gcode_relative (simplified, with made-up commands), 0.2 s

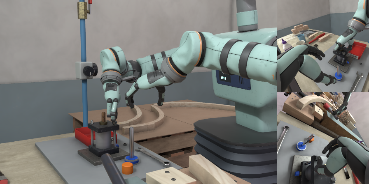R 502 -3 124, 0 0 -100, 34 94 0, 10, tips 15 23 91, 15 56 92, 5 37 62. L 448 130 200, -11 -56 -82, -98 20 0, 60, tips 12 -3 105, 20 -75 105, 6 -76 105. Base. Camera 705 865 346, -30 -94 -15, -95 31 0

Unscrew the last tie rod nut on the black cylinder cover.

T1 G91 G1 X-0.3 Y0.1 Z-7.7 A0.0 B0.0 C0.0 S10.2
T2 G91 G1 X0.0 Y0.0 Z0.0 A0.0 B0.0 C0.0 S60.3
